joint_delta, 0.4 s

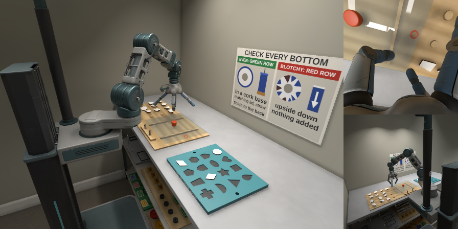R joints 24 -57 29 97 0 55 -27, 554 157 92, -1 0 -100, 50 86 -1, 43, tips 0 -31 157, 124 0 138, 0 31 158, -124 0 138. Torso joints 588. Base. Camera 25 -924 558, 39 83 -40, 90 -43 -1

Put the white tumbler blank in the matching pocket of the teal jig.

R397542594365505536362500t500500500i500500500m500500500r500500500
